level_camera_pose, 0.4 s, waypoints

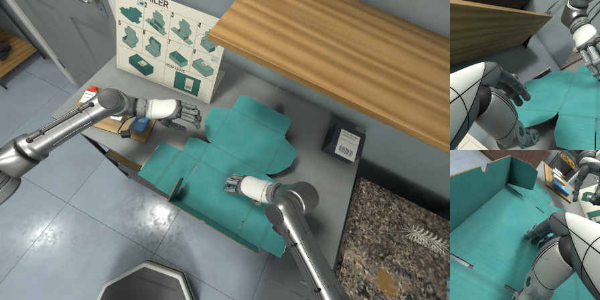R 149 722 144, 0 100 2, -87 -1 49, 104, tips 9 -10 133, 25 113 135, 6 113 134, -11 113 132. L -45 646 365, 64 77 1, -77 64 -3, 49, tips 13 -18 134, 25 -83 135, 6 -83 135, -11 -84 131. Base. Camera 738, 11 91 40, 99 -12 0
R537680286500600502413499549104t500500500i500500500m500500500r500500500 L489662341564577501423564497049t500500500i500500500m500500500r500500500 B500500500

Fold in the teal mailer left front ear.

R537683285503600498412503548104m502497502r500499500 L495675346564577503423564497049
